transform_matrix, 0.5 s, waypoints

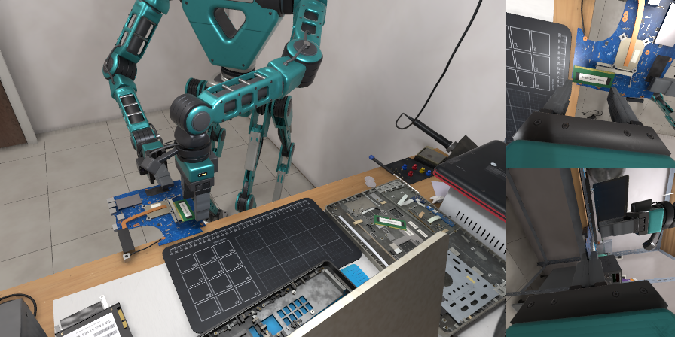R 547 20 757, 69 73 -3, 1 4 100, 4. L 614 130 797, 6 0 -100, -69 -72 -4, 67. Camera 1094 399 1319, -75 -23 -62, -31 95 4
right matrix: -0.726 0.006 0.688 0.547 0.687 0.037 0.725 0.020 -0.021 0.999 -0.031 0.757; gripper: 0.004
left matrix: 0.721 -0.690 0.064 0.614 -0.691 -0.722 -0.003 0.130 0.049 -0.042 -0.998 0.797; gripper: 0.067

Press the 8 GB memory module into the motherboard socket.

right matrix: -0.725 0.006 0.688 0.547 0.688 0.045 0.725 0.020 -0.027 0.999 -0.037 0.758; gripper: 0.000
left matrix: 0.718 -0.691 -0.078 0.586 -0.691 -0.722 0.033 0.109 -0.079 0.030 -0.996 0.790; gripper: 0.055
